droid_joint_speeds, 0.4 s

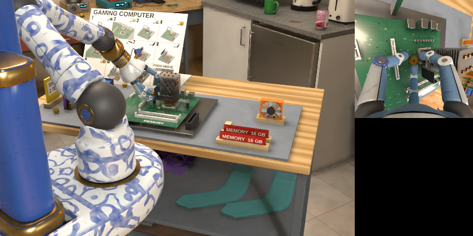R joints -99 53 -68 113 21 33 126, 466 243 72, 52 -32 -79, -18 -95 26, 27, tips 0 -22 146, 19 11 146, -18 11 146. Torso joints 568. Base. Camera -520 -761 638, 67 61 -43, 67 -74 -2

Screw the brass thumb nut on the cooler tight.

[0.03, 0.00, 0.01, -0.03, 0.00, 0.04, 0.00, 0.88, 0.000, 0.015, 0.001, -0.014, -0.007, 0.001, 0.008, -0.005, 0.000, 0.000, 0.000, 0.000, 0.000]
